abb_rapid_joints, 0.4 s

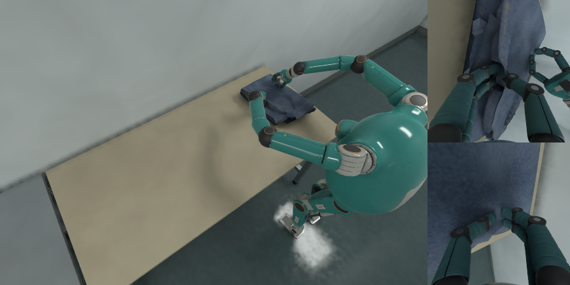R joints 98 35 -99 61 77 -47 58, 708 -121 88, 53 1 -85, 85 -1 53, 7, tips 0 -13 145, 12 11 147, -12 12 147. L joints 78 44 -68 66 -66 45 -49, 635 60 94, 25 -67 -69, 24 -65 72, 0, tips 0 10 146, 12 -6 147, -12 -5 147. Torso joints 472. Base. Camera -20 960 1195, 43 -35 -83, -59 -81 3
T_ROB_R: MoveAbsJ [98.2,35.3,-98.6,60.8,76.8,-47.3,58.5], vmax, fine, tool0;
T_ROB_R: g_MoveTo 7.3;
T_ROB_R: Set_thumb [0.0,-12.8,145.2];
T_ROB_R: Set_index [11.5,11.5,146.6];
T_ROB_R: Set_middle [-11.5,11.7,146.5];
T_ROB_L: MoveAbsJ [77.6,44.1,-68.0,65.7,-66.2,45.0,-49.2], vmax, fine, tool0;
T_ROB_L: g_MoveTo 0.0;
T_ROB_L: Set_thumb [0.0,10.3,146.3];
T_ROB_L: Set_index [11.5,-5.5,147.2];
T_ROB_L: Set_middle [-11.5,-5.5,147.4];
Set_torso [472.3];
Set_base [0.0,0.0,0.0];

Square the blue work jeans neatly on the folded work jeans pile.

T_ROB_R: MoveAbsJ [97.7,34.8,-98.6,60.1,76.6,-46.9,58.3], vmax, fine, tool0;
T_ROB_R: g_MoveTo 8.3;
T_ROB_R: Set_thumb [0.0,-13.7,146.2];
T_ROB_R: Set_index [11.5,11.9,146.1];
T_ROB_R: Set_middle [-11.5,12.1,146.1];
T_ROB_L: MoveAbsJ [78.2,44.5,-68.0,66.1,-66.1,45.5,-48.5], vmax, fine, tool0;
T_ROB_L: Set_thumb [0.0,-22.4,124.8];
T_ROB_L: Set_index [11.5,20.8,131.8];
T_ROB_L: Set_middle [-11.5,20.7,132.1];
Set_base [-0.2,0.0,0.0];
